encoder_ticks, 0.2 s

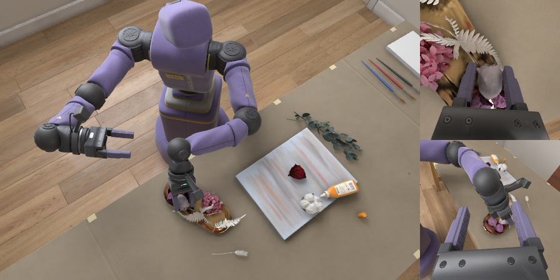R joints 104 18 -27 45 -61 99 -75, 489 -46 218, -17 97 -18, 91 22 34, 57. L joints 108 26 -80 82 -125 88 86, 568 103 36, 59 15 -80, 47 -86 18, 35. Torso joints 98. Camera 767 192 906, -43 -5 -90, -17 98 2
3233,2253,1736,2560,1359,3171,1197,57,3282,2339,1142,2981,624,3048,3026,35,98

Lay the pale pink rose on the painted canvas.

3233,2253,1736,2560,1359,3171,1197,57,3286,2337,1144,2975,627,3051,3021,34,98
